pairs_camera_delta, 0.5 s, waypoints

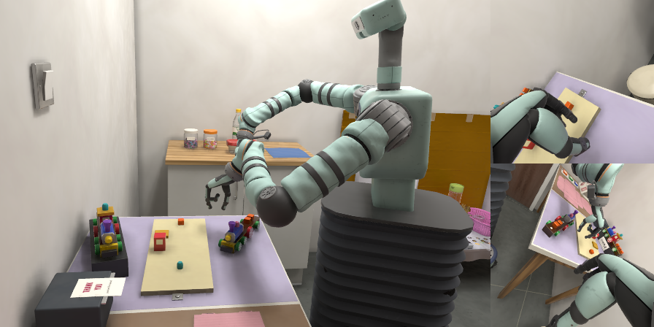R -15 27 1392, -5 96 29, -37 25 -89, 61, tips 13 -11 103, 13 89 104, 6 36 62. L -87 131 1150, -5 96 27, 99 7 -8, 16, tips 12 -19 104, 13 -60 106, 6 -37 62. Base. Camera 517, 5 -96 -27

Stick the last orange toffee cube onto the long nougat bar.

R: position x=+0 y=+0 z=+0 grip=-1 thumb thumb_x=+0 thumb_y=+0 thumb_z=+0 index index_x=+0 index_y=-1 index_z=+0 middle middle_x=+0 middle_y=+1 middle_z=-1 | L: position x=-108 y=+5 z=-12 rotation rx=+1.0 ry=-13.8 rz=-3.3 thumb thumb_x=+0 thumb_y=+1 thumb_z=+0 middle middle_x=+0 middle_y=+0 middle_z=+0 | base forward=+0 left=+0 turn_left=+0.0
